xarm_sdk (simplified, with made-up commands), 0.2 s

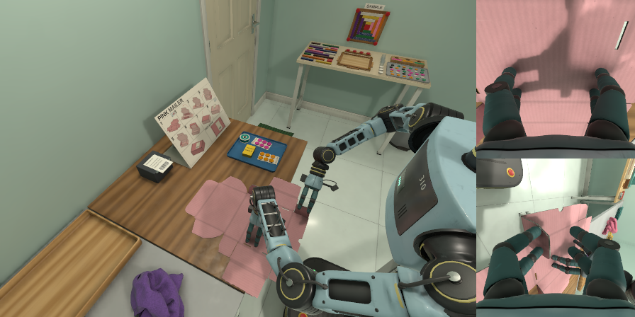R 313 -99 839, 2 74 -68, 2 68 74, 41, tips 18 -29 131, 19 28 131, -19 28 131, -19 -29 131. L 454 30 775, 0 1 -100, 2 100 1, 112, tips 19 66 131, 19 -66 131, -19 -66 131, -19 66 131. Base. Camera 343 461 1636, 29 -62 -72, -90 -43 0
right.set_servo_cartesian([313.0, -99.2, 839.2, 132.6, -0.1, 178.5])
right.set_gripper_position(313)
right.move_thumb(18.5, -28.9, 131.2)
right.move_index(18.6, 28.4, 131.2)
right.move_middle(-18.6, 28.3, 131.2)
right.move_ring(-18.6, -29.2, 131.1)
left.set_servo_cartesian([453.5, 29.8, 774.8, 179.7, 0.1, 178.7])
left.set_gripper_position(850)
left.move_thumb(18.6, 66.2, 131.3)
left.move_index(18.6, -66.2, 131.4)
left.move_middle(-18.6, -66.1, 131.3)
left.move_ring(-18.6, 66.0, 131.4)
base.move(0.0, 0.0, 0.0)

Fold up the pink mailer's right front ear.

right.set_servo_cartesian([314.6, -62.3, 824.7, 132.3, -0.2, 178.5])
right.set_gripper_position(308)
right.move_thumb(18.5, -28.6, 131.2)
right.move_index(18.6, 27.9, 131.5)
right.move_middle(-18.6, 28.9, 131.5)
right.move_ring(-18.6, -28.0, 131.3)
left.set_servo_cartesian([452.8, 31.2, 765.8, 178.5, 0.0, 178.8])
left.set_gripper_position(770)
left.move_thumb(18.6, 63.5, 132.7)
left.move_index(18.6, -61.1, 133.7)
left.move_middle(-18.6, -62.0, 133.0)
left.move_ring(-18.6, 62.7, 131.8)
base.move(0.0, 0.1, 0.0)
